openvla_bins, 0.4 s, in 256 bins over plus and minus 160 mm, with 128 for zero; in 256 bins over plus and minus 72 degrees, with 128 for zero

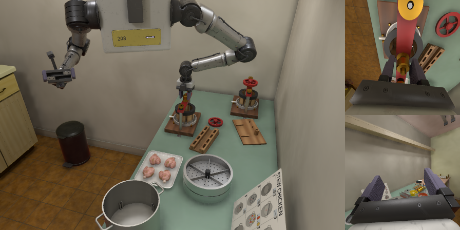R -456 -165 1043, 41 0 -91, -90 16 -40, 94. L 75 -111 1532, 0 84 54, 93 21 -32, 37. Base. Camera 1757, 0 -84 -54

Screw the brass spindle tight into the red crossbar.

128 128 128 128 128 128 255 128 128 128 128 58 83 99 128 128 128
